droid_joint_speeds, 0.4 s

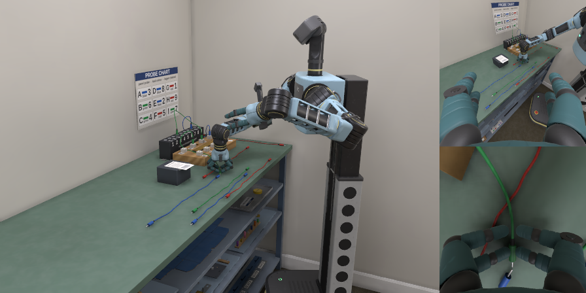R joints 46 22 -68 86 42 -101 -127, 457 -122 1, 1 -25 -97, -100 -5 0, 8, tips 19 -13 109, 19 12 109, -19 11 109, -19 -11 108. L joints 139 106 -111 82 -37 103 -160, 361 462 392, 31 -86 -40, -94 -34 0, 112, tips 19 66 131, 19 -66 131, -19 -66 131, -19 66 131. Torso joints 773. Base. Camera 443 1759 685, 1 -96 -28, -100 -1 0

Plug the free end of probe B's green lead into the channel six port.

[-0.12, 0.14, 0.11, 0.10, 0.11, 0.25, -0.10, 0.93, 0.000, 0.000, 0.000, 0.000, -0.003, -0.001, 0.000, -0.001, -0.003, 0.000, 0.000, 0.000, 0.00, 0.00, 0.00, 0.00, 0.00, 0.00, 0.00, 0.00, 0.000, 0.000, 0.000, 0.000, 0.000, 0.000, 0.000, 0.000, 0.000, 0.000, 0.000, 0.000, 0.000, 0.000, 0.000, 0.000]
